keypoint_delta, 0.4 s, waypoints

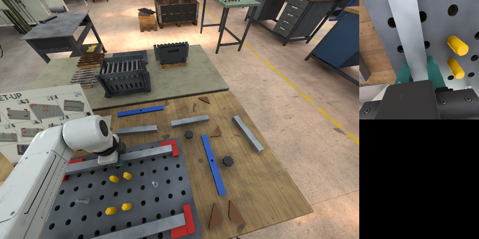R -241 495 149, -4 100 -1, 22 0 -98, 30. Base. Head -12 55. Camera 541, 0 82 57, 100 0 0

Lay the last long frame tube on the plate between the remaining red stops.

R496511500510500492505500515 B500500500 E501500
